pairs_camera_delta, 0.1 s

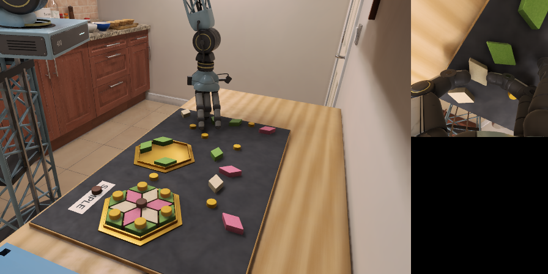R -9 -87 1151, -5 89 45, 22 45 -86, 26, tips 0 -27 158, 30 111 167, 0 22 160, -30 111 167. Camera 478, 5 -89 -46

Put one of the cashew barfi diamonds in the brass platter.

position x=+0 y=-1 z=-1 grip=-15 thumb thumb_x=+0 thumb_y=+2 thumb_z=+0 index index_x=+0 index_y=-1 index_z=+0 middle middle_x=+0 middle_y=-3 middle_z=-1 ring ring_x=+0 ring_y=-1 ring_z=+1
